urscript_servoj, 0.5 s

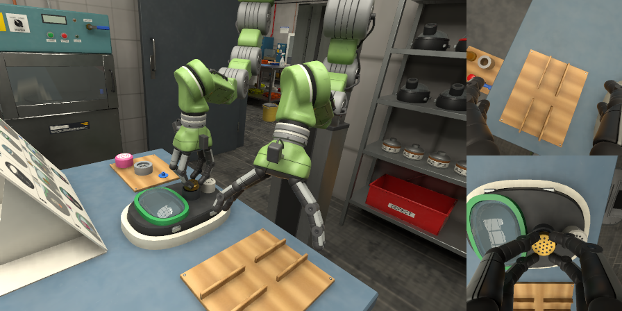R joints -37 28 28 48 47 -131 -101, 520 125 96, 1 -1 -100, -99 -10 -1, 12, tips 19 -13 145, 18 15 146, -18 14 145, -18 -16 146. L joints 26 -20 71 62 147 104 -123, 537 418 145, 41 20 -89, 43 -90 0, 126, tips 18 90 136, 18 -90 137, -18 -90 136, -18 90 137. Torso joints 774. Base. Camera 819 675 435, -57 -72 -39, -80 59 6
servoj([-0.6399, 0.4844, 0.4941, 0.8449, 0.8194, -2.2934, -1.7710]) # right
rq_move(231) # right
set_thumb([0.019, -0.013, 0.145]) # right
set_index([0.018, 0.015, 0.146]) # right
set_middle([-0.018, 0.014, 0.145]) # right
set_ring([-0.018, -0.016, 0.146]) # right
servoj([0.4491, -0.3488, 1.2378, 1.0873, 2.5719, 1.8180, -2.1407]) # left
rq_move(0) # left
set_thumb([0.018, 0.090, 0.136]) # left
set_index([0.018, -0.090, 0.137]) # left
set_middle([-0.018, -0.090, 0.136]) # left
set_ring([-0.018, 0.090, 0.137]) # left
set_torso([0.774])
set_base([0.000, 0.000, 0.0000])

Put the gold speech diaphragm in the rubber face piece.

servoj([-0.6394, 0.4907, 0.4707, 0.8428, 0.7982, -2.2601, -1.7915]) # right
rq_move(255) # right
set_thumb([0.018, -0.009, 0.143]) # right
set_index([0.018, 0.005, 0.142]) # right
set_middle([-0.018, 0.005, 0.142]) # right
set_ring([-0.018, -0.004, 0.141]) # right
servoj([0.4492, -0.3478, 1.2373, 1.0864, 2.5720, 1.8176, -2.1407]) # left
set_middle([-0.018, -0.090, 0.137]) # left
set_base([0.000, 0.000, 0.0001])
